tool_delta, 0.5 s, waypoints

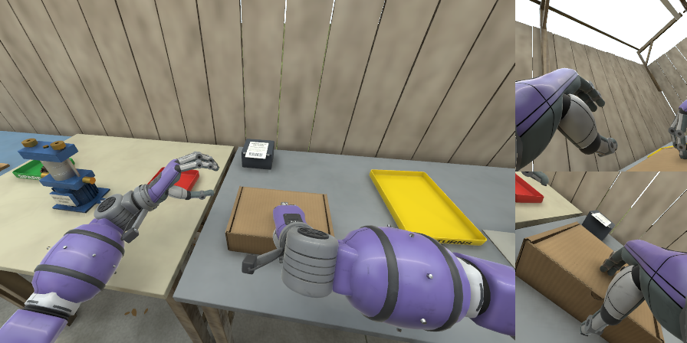R 54 423 299, 0 97 25, 0 -25 97, 86, tips 15 -3 125, 21 97 126, 4 99 125, -13 97 122. L -114 324 389, 92 29 28, -22 94 -26, 55, tips 15 -12 124, 21 -82 126, 4 -82 125, -12 -83 122. Base. Head 8 37. Camera 1282, 0 61 79, 100 0 0

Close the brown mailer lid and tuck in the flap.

R482498462495500500496t500501500i500498500m500494501r500500500 L500500500500500500499t500500500i500500500m500500500r500499500 B500500500
